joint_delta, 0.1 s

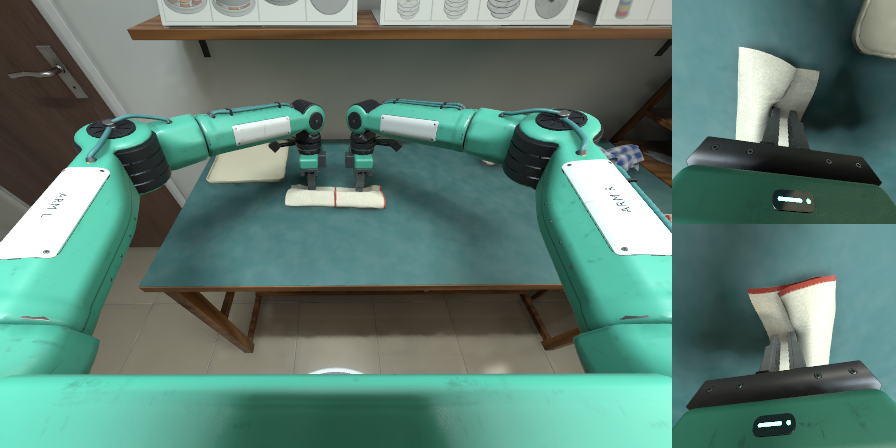R joints 93 15 -104 66 105 -85 -43, 681 -72 796, -18 0 -98, -98 -2 18, 13. L joints 90 16 -100 66 101 -87 -39, 683 71 796, -16 -1 -99, 99 3 -16, 13. Torso joints 501. Base. Head 0 50. Camera 133 0 1287, 64 0 -77, 0 -100 0

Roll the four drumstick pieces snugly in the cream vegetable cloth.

R498499500497502497498500 L499501499502499502501501 B500500500 E500499
